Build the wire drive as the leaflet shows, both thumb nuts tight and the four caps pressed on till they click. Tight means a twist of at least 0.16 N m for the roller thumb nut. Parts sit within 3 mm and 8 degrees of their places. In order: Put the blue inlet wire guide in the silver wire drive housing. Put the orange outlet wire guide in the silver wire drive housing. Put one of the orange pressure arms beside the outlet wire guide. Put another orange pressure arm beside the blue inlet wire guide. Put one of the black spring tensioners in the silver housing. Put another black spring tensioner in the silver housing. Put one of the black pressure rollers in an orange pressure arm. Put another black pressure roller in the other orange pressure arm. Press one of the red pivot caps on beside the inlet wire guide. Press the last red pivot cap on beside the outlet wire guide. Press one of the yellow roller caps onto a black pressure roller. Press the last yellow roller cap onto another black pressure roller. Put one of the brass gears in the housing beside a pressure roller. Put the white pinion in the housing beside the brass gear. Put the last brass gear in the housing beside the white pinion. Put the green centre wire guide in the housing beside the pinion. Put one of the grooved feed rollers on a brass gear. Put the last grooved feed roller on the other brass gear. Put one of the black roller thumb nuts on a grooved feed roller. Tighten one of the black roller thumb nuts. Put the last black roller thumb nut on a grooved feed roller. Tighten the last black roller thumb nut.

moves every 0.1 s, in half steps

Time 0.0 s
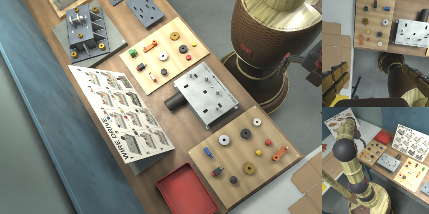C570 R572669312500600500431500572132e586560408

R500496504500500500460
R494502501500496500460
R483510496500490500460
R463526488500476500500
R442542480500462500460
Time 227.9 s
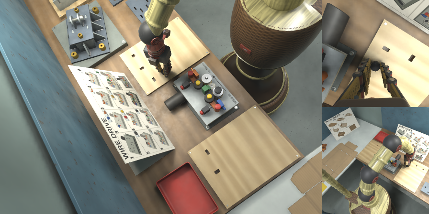C570 R468744371501600500409501541025e525591399

R508434497500490502500
R518414494500476500500
R531410491500456500500
R545424487502436498500
R549442483502426500500
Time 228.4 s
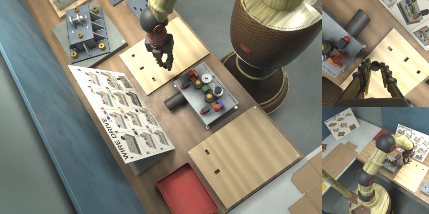C570 R473726370500600500401500513025e537580403

R548458481500424498500
R551472483500424498500
R549478483500424498500
R549482483500424500500
R549482483500424500500
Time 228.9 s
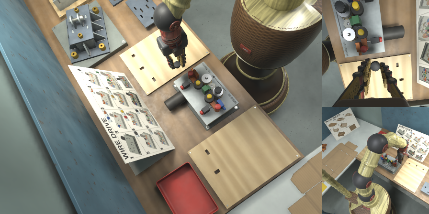C570 R485718365500600500415500447025e548574404

R551484483500424498500
R549482483500426498500
R549484483500426498500
R549482483500424500500
R549484485500424500500
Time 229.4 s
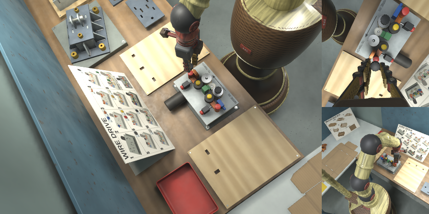C570 R498715360500600501466501406025e556571405

R547484485500424498500
R549492485500426498500
R547502483500426498500
R543526486500432498500
R537542486498442498500
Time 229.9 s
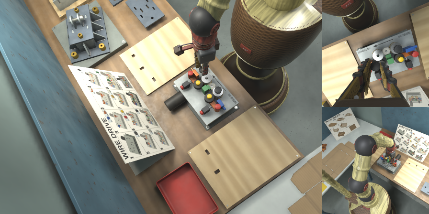C570 R510715356500600501531501405025e562569404

R523546494498462498500
R510536499
R502518504498496500500
hold
hold
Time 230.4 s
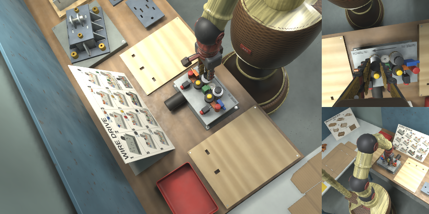C570 R513723355500600500547500412025e559572401

hold
hold
hold
hold
R498496504
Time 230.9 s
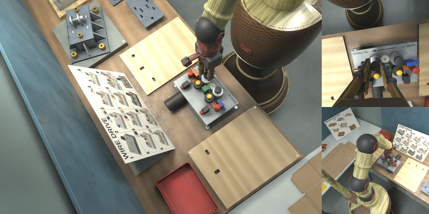C570 R513723355500600500547500412025e559572401

hold
hold
hold
R498502502
R498508504
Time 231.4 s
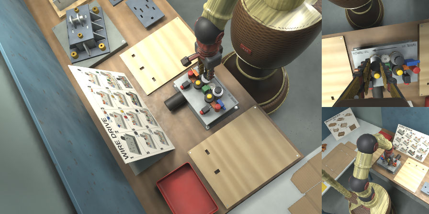C570 R512724355500600500547500412025e559572401

R498510504
R500506504
R500504502
R500504502
R500504502
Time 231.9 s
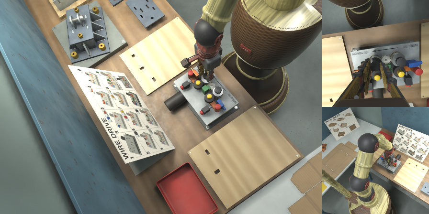C570 R512726355500600500547500412025e558573399

hold
hold
R498498502500548500500
R498498502500598500500
R498498502500624500500
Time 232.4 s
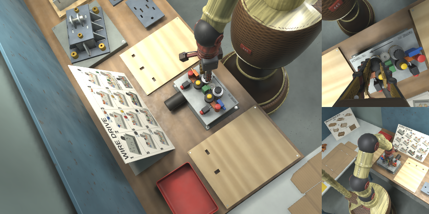C570 R512726355500600500506500400025e557573399

R498498502500624500500
R498498502500624500500
R498498502500624500500
R498498502500624500500
R498498502500624502500
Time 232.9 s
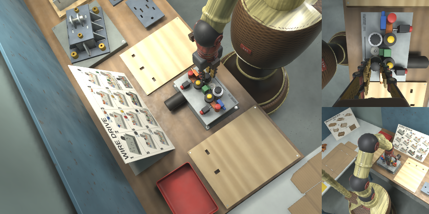C570 R512726355501600500414501450025e557573399

R498498502500626502500
R498498504500626500500
R498498504498624500500
R498498504500624500500
R498498504500624500500
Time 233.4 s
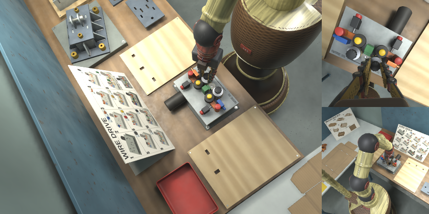C570 R512726355501600500416501555025e557574399

R498498504500624500500
R498498504500624500500
R498498504500624502500
R498498504500624502500
R498498502500624500500
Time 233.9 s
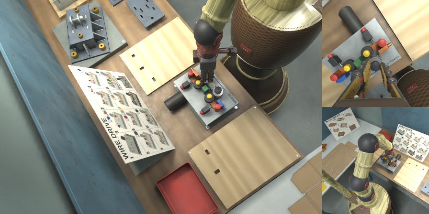C570 R512726355501600500500500600025e557573399

R498498502500624500500
R498496502500624502500
R498496502500624502500
R498496502500624500500
R498496502500624500500
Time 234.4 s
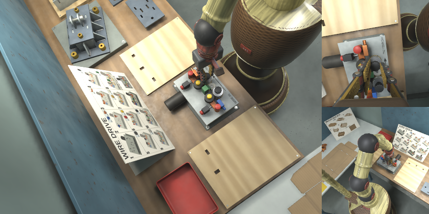C570 R512726355500600500594500535025e557573399

R498496502500624500500
R498496502500624500500
R498496502500616500500
R498496502500574500500
R498496502500530500500
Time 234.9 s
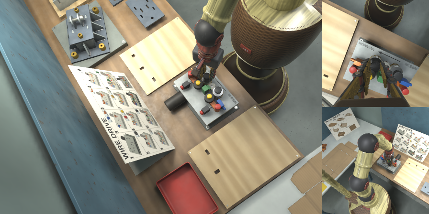C570 R512726355500600500587500451025e558573399

hold
hold
R498496502500498500511
hold
hold
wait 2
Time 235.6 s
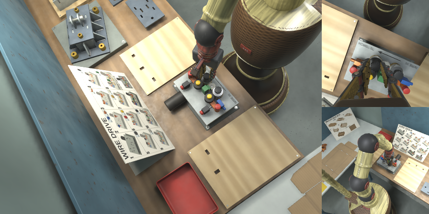C570 R512726355500600500587500450030e558573399

hold
R502496504500492500500
R502494504500454500500
R500492504500414500500
R500492502500390500500
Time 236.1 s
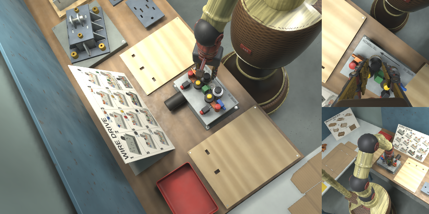C570 R512726355500600500598500478036e558573400

R500494502500386500500
R500496502500386500500
R498498504500386500500
R498498504500386500500
R500498504500386500500
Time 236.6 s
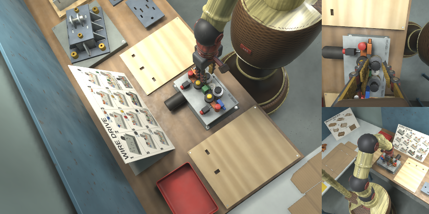C570 R512726355500600500570500571036e558573400

R500496502500384500500
R500496502500384500500
R500498502500386500500
R500498504500386500500
R500498502500386500500
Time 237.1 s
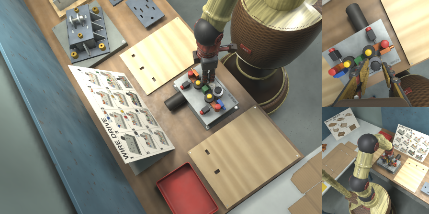C570 R512726355500600500486500599036e558573400

R500496502500386500500
R500496502500386500500
R500496502500384500500
R500498502500384500500
R500498502500386500500
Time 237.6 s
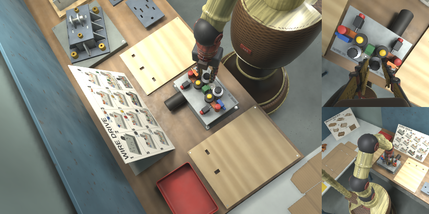C570 R512725355500600500408500540036e558573400

R500498504500386500500
R500498504500386500500
R500500504500386500500
R500500502500392500482
R500500502500430500500
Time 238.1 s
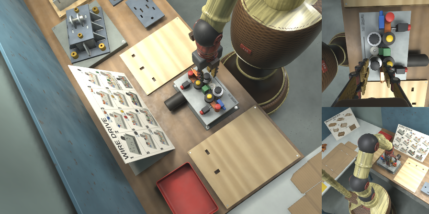C570 R512726355501600500423501436036e558574399

R500498502500472500500
hold
hold
hold
hold
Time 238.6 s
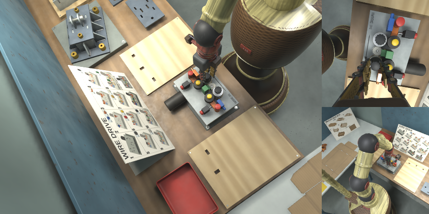C570 R512726355501600501432501427026e558574399

hold
hold
hold
R500498502500508500490
R500498502500546500500
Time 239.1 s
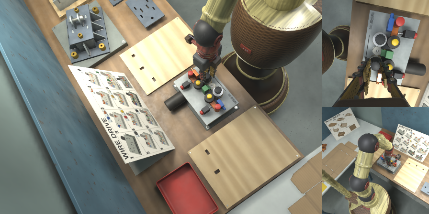C570 R512726355501600501431501427025e557574399

R500498502500586500500
R500498502500610500500
R500498502500614502500
R498498502500616500500
R498498502500616500500
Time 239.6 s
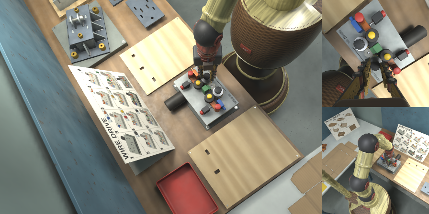C570 R512726355501600501400501499025e557574399

R498498502500616502500
R498498502500614502500
R498498502500614502500
R498498502500616502500
R498498502500616502500
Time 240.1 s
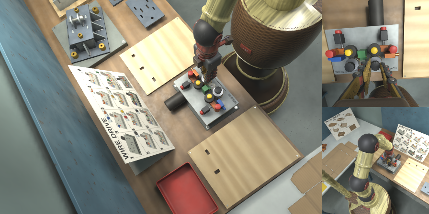C570 R512726355501600500456500590025e557574399

R498498502500616502500
R498498502500614502500
R498498502500614502500
R498498504500616500500
R498498504500616500500
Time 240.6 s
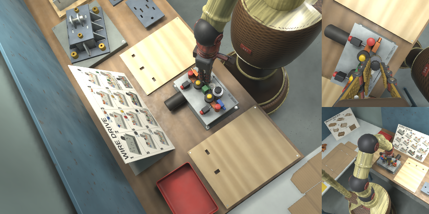C570 R513726355501600499553500585025e558574400

R498498504502614500500
R498498504502614500500
R498498504500616500500
R498498504500616500500
R498498504502616500500
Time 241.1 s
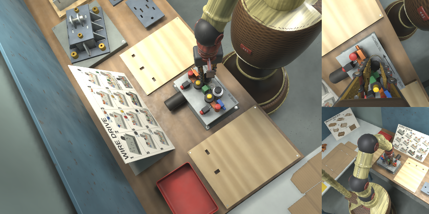C570 R512726355500600499600500509025e558574400

R498498504502608500500
R498498504500570500500
R498498504500528500500
hold
hold
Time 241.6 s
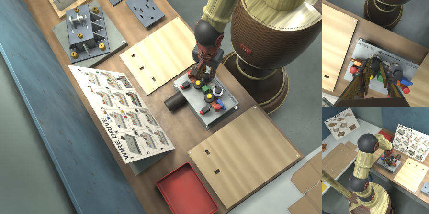C570 R512726355500600500586500450025e558574399

R500498504500500500510
hold
hold
hold
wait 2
R500496504500492500500
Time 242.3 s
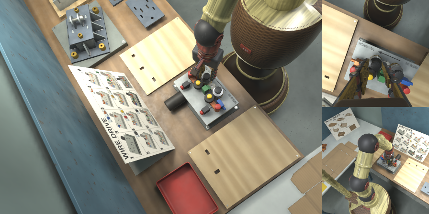C570 R512726355500600500586500450035e558574399

R500494502500454500500
R500490502500412500500
R500492502500390500500
R500494504500386500500
R500498504500386500500
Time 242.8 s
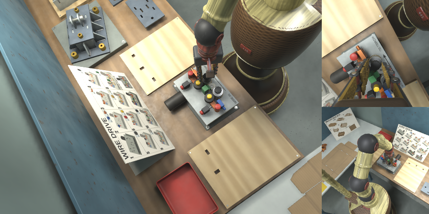C570 R512725355500600500598500518035e558573400

R498498504500386500500
R498498504500386500500
R500496502500384500500
R500496502500384500500
R500496502500386500500
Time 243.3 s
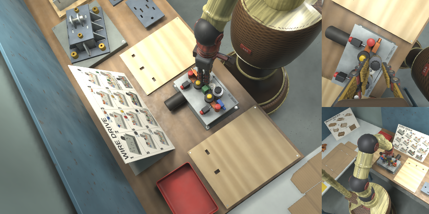C570 R512725355500600500535500594035e558573400

R500498502500386500500
R500498502500386500500
R500498504500386500500
R500496504500386500500
R500496502500384500500
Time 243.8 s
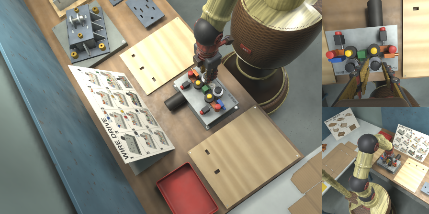C570 R512726355500600500448500585035e558573400

R500496502500384500500
R500498502500386500500
R500498502500386500500
R500498502500386500500
R500498502500386500500
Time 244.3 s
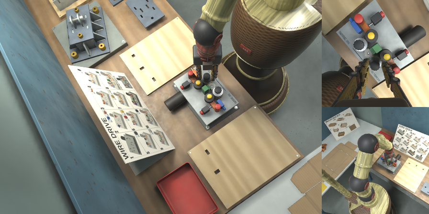C570 R512725355501600500400501500035e558573400

R500500504500386500500
R500502504500392500482
R500500504500430500500
R500498502500472500500
Re489490489
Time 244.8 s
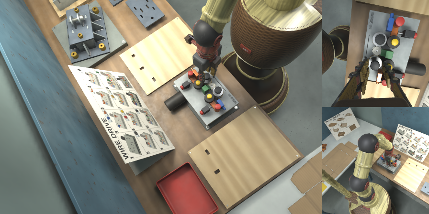C570 R512726355501600501432501427035e558574399

Re489490489
hold
hold
hold
hold
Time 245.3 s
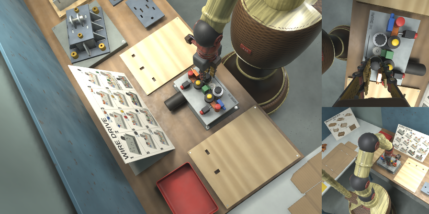C570 R512726355501600501432501427025e557573399

hold
R500496502498508502500
R500496502498546502500
R500498502500586500500
R500498502500610500500
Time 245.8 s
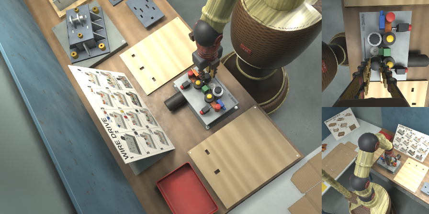C570 R512726355501600501413501451025e557573399

R498498502500614502500
R498498502500614502500
R498498502500614502500
R498498502498616502500
R498498502498616502490
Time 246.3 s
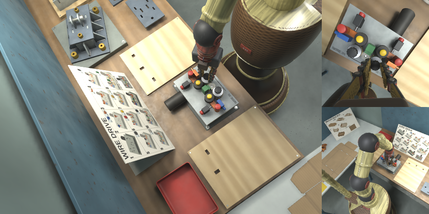C570 R512726355501600500412501548025e557573399

R498498502500614502500
R498498502500614500500
R498498502500614502500
R498498502500614502500
R498498502500614502500
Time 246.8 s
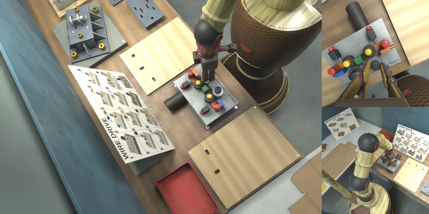C570 R513726355501600500495500600025e557573399

R498498502500616500500
R498498504500616500500
R498498504500614500500
R498498504500614500500
R498498504500614500500
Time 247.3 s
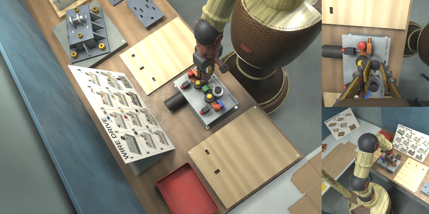C570 R512726355500600499582500557025e557573399

R498498504500614500500
R498498504500614500500
R498498504500616500500
R498498504500608500500
R498498504500570500500
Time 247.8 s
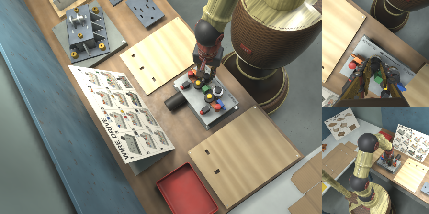C570 R512726355500600500592500461025e557573399

hold
hold
hold
R500496504500500500511
Re489498489
hold
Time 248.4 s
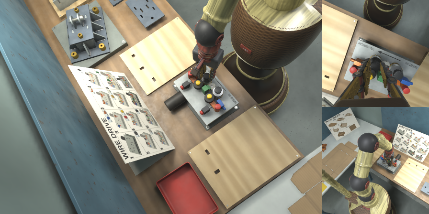C570 R512726355500600500586500449025e557573399

hold
R500498504
hold
R500496504500474500500
R500492504500432500500
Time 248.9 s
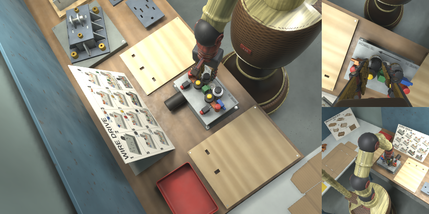C570 R512726355500600500589500455036e557573399

R500492504500400500500
R500494502500388500500
R500498502500384500500
R500498502500384500500
R500498504500386500500
